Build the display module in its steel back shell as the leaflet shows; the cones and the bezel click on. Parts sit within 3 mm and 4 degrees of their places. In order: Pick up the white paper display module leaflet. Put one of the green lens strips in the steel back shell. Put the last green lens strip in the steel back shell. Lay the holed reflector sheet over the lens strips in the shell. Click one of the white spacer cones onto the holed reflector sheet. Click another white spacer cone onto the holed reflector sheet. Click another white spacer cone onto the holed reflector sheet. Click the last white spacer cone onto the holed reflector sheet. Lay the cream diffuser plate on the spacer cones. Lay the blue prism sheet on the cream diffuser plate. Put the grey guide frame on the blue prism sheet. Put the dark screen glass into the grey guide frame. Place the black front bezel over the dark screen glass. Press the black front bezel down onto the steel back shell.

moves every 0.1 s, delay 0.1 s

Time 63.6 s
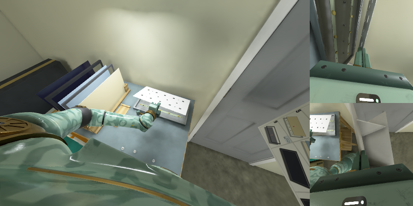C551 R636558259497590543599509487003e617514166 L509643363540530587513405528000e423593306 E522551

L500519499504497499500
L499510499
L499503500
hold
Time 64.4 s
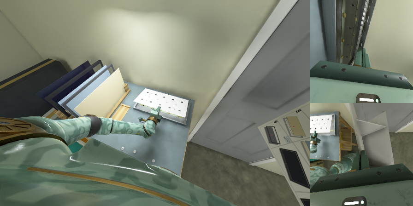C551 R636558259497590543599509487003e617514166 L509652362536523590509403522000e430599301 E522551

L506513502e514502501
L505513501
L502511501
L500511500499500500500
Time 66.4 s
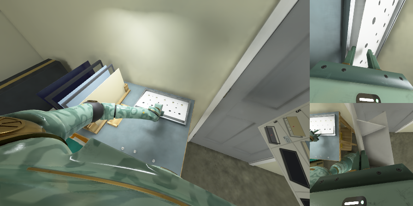C551 R636558259497590543599509487003e617514166 L511662362523577560528436571035e434590313 E522551

L499505497483500506500
L499504497486500505500
L498503496490500504500
L497500495495499502500
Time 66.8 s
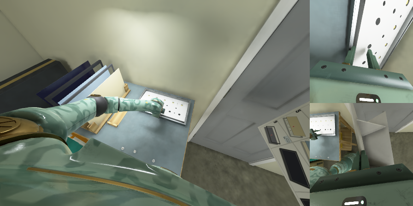C551 R636558259497590543599509487003e617514166 L510664361516590541533456584035e438586317 E522551

L497494493
L494485486502500499500
L491476479504500498500
L489470474506500498500
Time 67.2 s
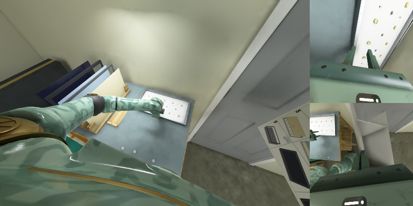C551 R636558259497590543599509487003e617514166 L508659356516590540533457584035e435585318 E522551

L489468474507500498500
L493479483504500498500
L498493494
hold
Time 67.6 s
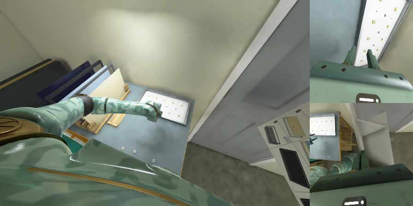C551 R636558259497590543599509487003e617514166 L505649348519587546532450581035e425583316 E522551

hold
B500500499
B500498491
B501494475
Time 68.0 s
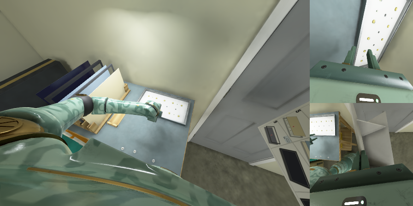C551 R636558259497590543599509487003e617514166 L505649347518587546532450581035e425583316 E522551

B501490458
B501487445
B501486437
B501485435
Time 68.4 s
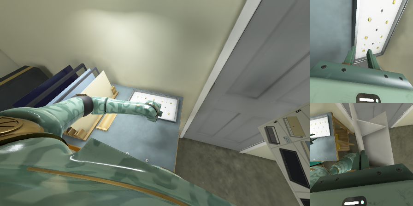C551 R636558259497590543599509487003e618514169 L505649347518587546532450581035e422583314 E522551

B501486438
B501488446
B501490458
B500494474
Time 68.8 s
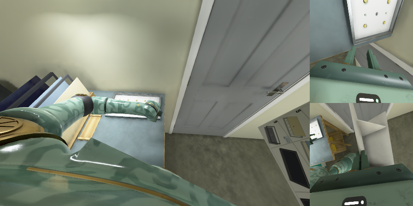C551 R636558259497590543599509487003e617514168 L505649347518587546532450581035e423584315 E522551

hold
hold
hold
hold
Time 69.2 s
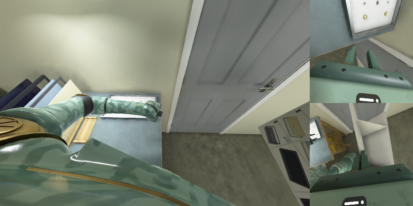C551 R636558259497590543599509487003e617514166 L505649347518587546532450581035e425584316 E522551

hold
hold
hold
hold
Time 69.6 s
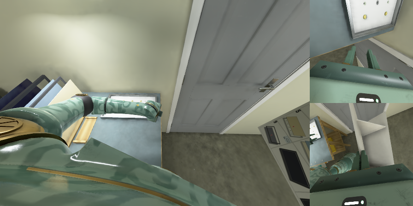C551 R636558259497590543599509487003e617514166 L505649347518587546532450581035e425583316 E522551

hold
hold
L485487490496506502500
L469476480492513503500
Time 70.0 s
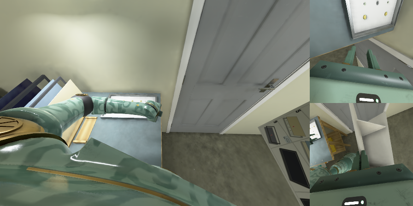C551 R636558259497590543599509487003e617514166 L504648347519587545533451581035e425583316 E522551

L462475474490516503500
L460480471490516503500
L460485469491516503500
L460489468491517503500
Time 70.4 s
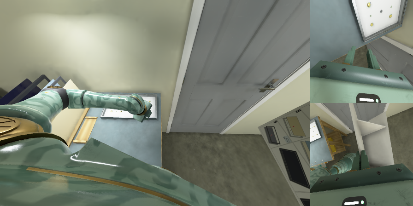C551 R636558259497590543599509487003e617515166 L488639336523593528553464577035e408572315 E522551

L459492467491517503500
L458495466491517502497
L457498465492517502500
L457501464492517502497
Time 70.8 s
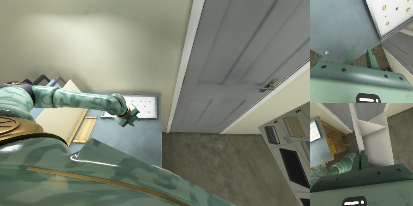C551 R636558259497590543599509487003e617514166 L470636322524596510572475564032e391560308 E522551

L457503463492517503500
L457505464492517503500
L458508464492517503500
L458511464492517503500
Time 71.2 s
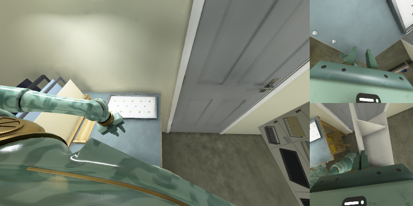C551 R636558259497590543599509487003e617514166 L451637306521598493587484546028e379549297 E522551

L459513465492517503500
L460516465493517503500
L461519466493517503500
L462521467493517504500
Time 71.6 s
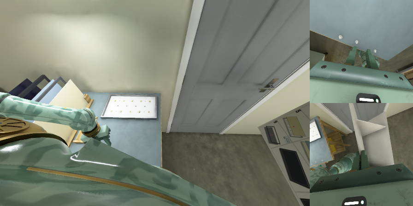C551 R636558259497590543599509487003e617514166 L433644291513597478597492523028e374542290 E522551

L465524469493516504500
L469525472493516504500
L479518481496511503500
L488510489498505502500
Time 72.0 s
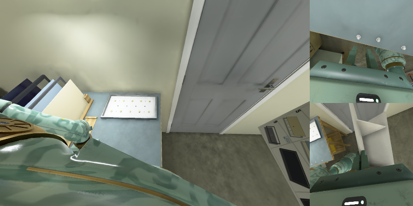C551 R636558259497590543599509487003e617514166 L419654278501594467600499500028e374544289 E522551

L495505495499502501500
hold
hold
hold
L499512502
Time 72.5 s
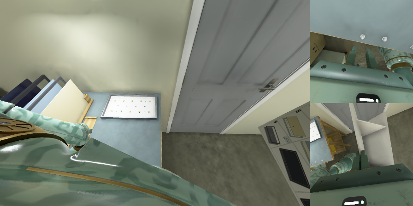C551 R636558259497590543599509487003e617514166 L417656276499594466600500497028e374546290 E522551

L499525503
L499529502
L499526501
L500520501
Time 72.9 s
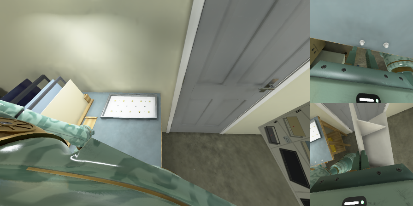C551 R636558259497590543599509487003e617514166 L417665277499594465600500497028e377553292 E522551

L500513500
L500506500
hold
L499500500
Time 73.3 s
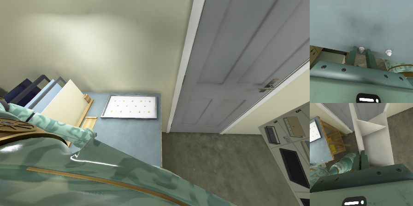C551 R636558259497590543599509487003e617514166 L417671277499594466600500497028e379558293 E522551

L499500500500500500472
hold
hold
hold
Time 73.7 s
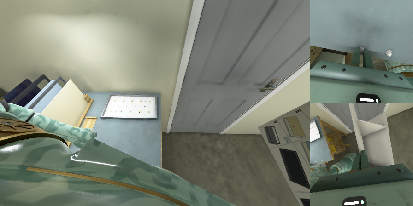C551 R636558259497590543599509487003e617514166 L417671277499594466600500497011e379558293 E522551

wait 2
L500486500
L501472502500499500500
L506466508500493500500
L511466516500487500500
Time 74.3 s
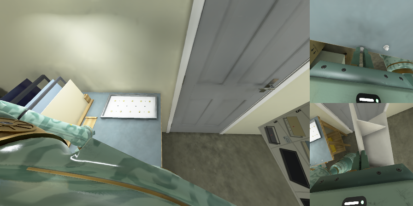C551 R636558259497590543599509487003e617514166 L417663278500594466600500499011e377553292 E522551

L515469522500483500500
L516474525499482500500
L517477526499482500500
L518480527500482500500
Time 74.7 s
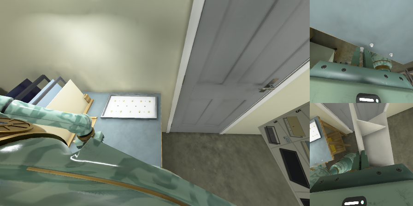C551 R636558259497590543599509487003e617514166 L424651288508594467597500524011e375545290 E522551

L518483528500482500500
L518485529500482500500
L519487529500483500500
L519489530500483500500
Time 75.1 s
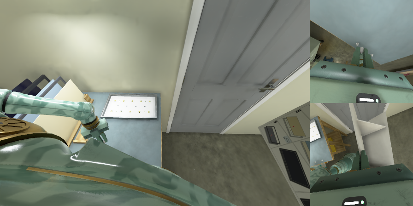C551 R636558259497590543599509487003e617514166 L432643300516594470587501550011e375543291 E522551

L519491531500482500500
L520493531501482500500
L520494532501482500500
L519496532500482499500e509508513
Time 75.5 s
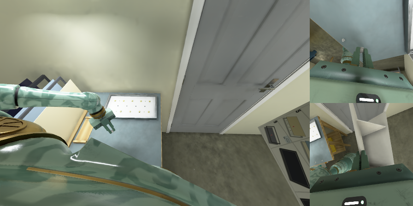C551 R636558259497590543599509487003e617514166 L441640314523594476570501571011e377546295 E522551

L520497533500483499500e510506515
L520499533501483500500e511508515
L520501533501482500500e512511514
L520502533501482500500
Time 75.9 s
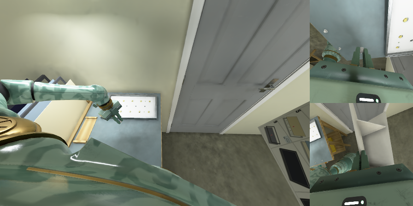C551 R636558259497590543599509487003e617514166 L450639328529594483549501587011e382550301 E522551

L520502533501482500500
L519504534501482500500
L519506534500482499500
L520507533500483499500
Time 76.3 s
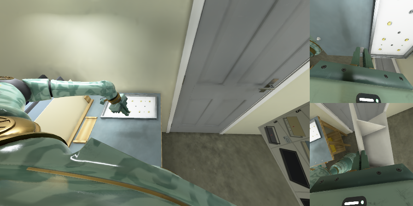C551 R636558259497590543599509487003e617514166 L459641343533594492523500597011e388555307 E522551

L519508532501483500500
L518510532501482500500
L518511532501482500500
L518513532501482500500
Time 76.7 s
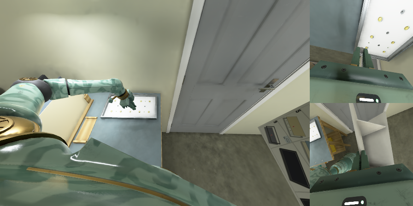C551 R636558259497590543599509487003e617514166 L467645357534594501496501600011e397561314 E522551

L517516531501482500500
L517518529500482500500
L516522528500482500500
L514526526501483500500
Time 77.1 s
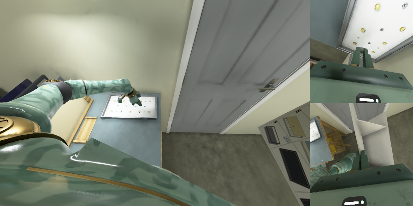C551 R636558259497590543599509487003e617514166 L475652370533594509469501595011e409568319 E522551

L510529520501487500500
L506529513501491501500
L503520507501495501500
L500511501
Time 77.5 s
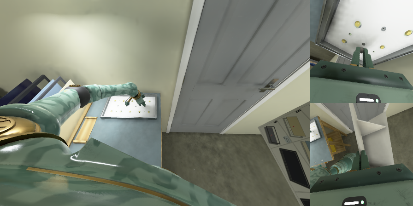C551 R636558259497590543599509487003e617514166 L480664378530594516453501588011e423575321 E522551

L499504499
hold
hold
hold
L500504501
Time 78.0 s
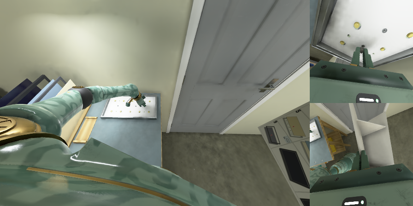C551 R636558259497590543599509487003e617514166 L480666379530594516452500588011e425577321 E522551

L500507503
L500508503
L500508502
L501508501
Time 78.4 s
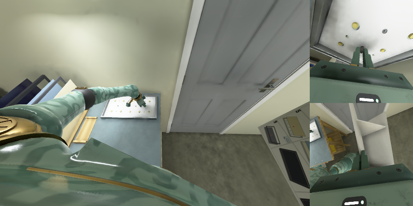C551 R636558259497590543599509487003e617514166 L480668380530594516453500588011e427579320 E522551

L500509500
L500510500
L501512501
L501513501
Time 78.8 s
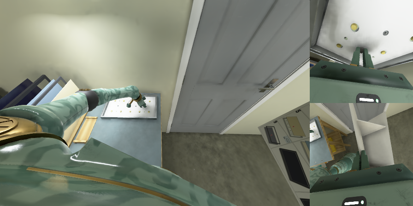C551 R636558259497590543599509487003e617515167 L480670381530594517452500588011e430580321 E522551

hold
hold
hold
L500509500
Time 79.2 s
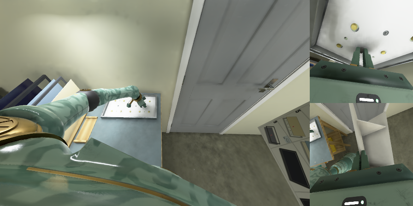C551 R636558259497590543599509487003e617515167 L480670381530594517452500588011e431580321 E522551

L500506500
L500503500e499497502
L499500500e498496502
L499499500
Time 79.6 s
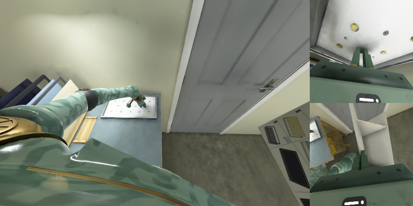C551 R636558259497590543599509487003e617514166 L480670380530594516453500588011e429579321 E522551

hold
hold
hold
hold
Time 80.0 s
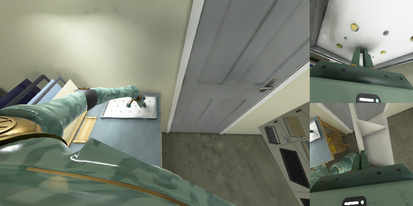C551 R636558259497590543599509487003e617514166 L480670380530594516453500588011e429579321 E522551

L499498500
L498498500
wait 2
L498498500500500500517
L498499500
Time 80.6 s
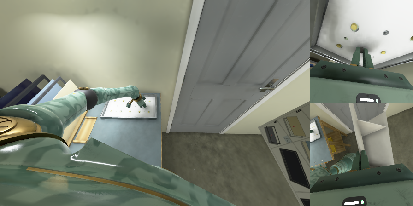C551 R636558259497590543599509487003e617514166 L480670380530594516453500588011e429579320 E522551

hold
hold
L500493500
L500481500
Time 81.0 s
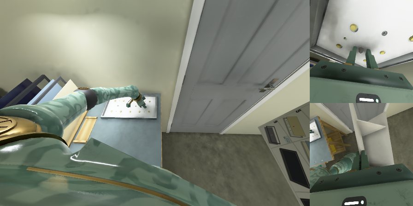C551 R636558259497590543599509487003e617514166 L480669380530594516453500588028e429579321 E522551

L497472493498498501500
L492468481495497503503
L487470470492496505500
L483477460490495506500
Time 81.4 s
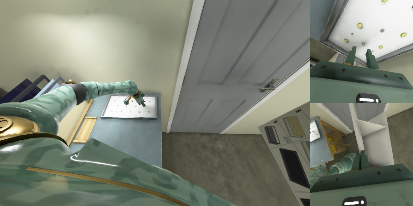C551 R636558259497590543599509487003e617514166 L477657375526596513450502586031e420572322 E522551

L481483454490494507500
L481486452491494507500e474483493
L480489450491495507500e476484492
L480491450492495506500e478487491
